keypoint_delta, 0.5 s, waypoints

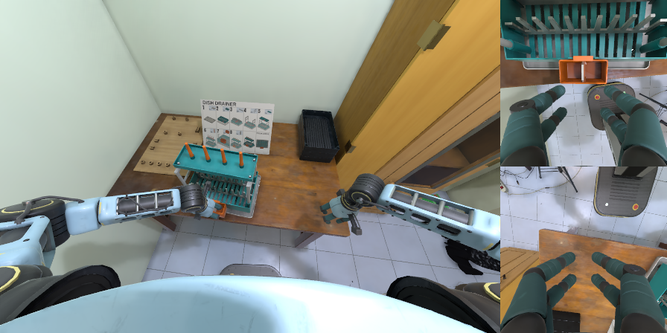R 307 620 200, 0 100 0, -100 0 -6, 22, tips 19 -19 131, 19 19 131, -19 19 131, -19 -19 131. L -174 679 242, 0 98 18, 97 4 -22, 53, tips 19 36 132, 19 -34 131, -19 -33 131, -19 34 131. Base. Camera 829, 0 82 57, 100 0 0

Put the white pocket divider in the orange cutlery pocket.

R500500500505500500496500499t500500499i500501500m500500500r500499500 L490424457518501498484499506t500508500i500490499m500490500r500510500 B500500500
